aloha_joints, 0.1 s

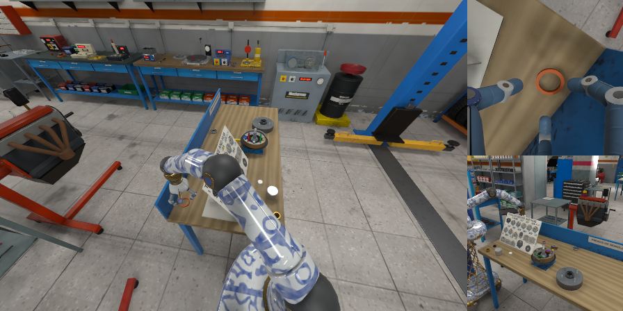R joints -48 57 14 71 -15 53 -24, 383 481 888, 0 0 -100, 2 100 0, 65, tips 0 -40 142, 35 20 143, -35 20 143. Torso joints 590. Base. Head 9 46. Camera 19 163 1616, 69 11 -72, 16 -99 0
[-0.836, 0.996, 0.251, 1.245, -0.263, 0.929, -0.421, 0.46, 0.000, -0.040, 0.142, 0.035, 0.020, 0.143, -0.035, 0.020, 0.143, 0.590, 0.000, 0.000, 0.000, 0.156, 0.799]

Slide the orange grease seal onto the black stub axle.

[-0.839, 1.039, 0.243, 1.245, -0.271, 0.885, -0.416, 0.46, 0.000, -0.040, 0.142, 0.035, 0.020, 0.143, -0.035, 0.020, 0.143, 0.590, 0.000, 0.000, 0.000, 0.155, 0.799]
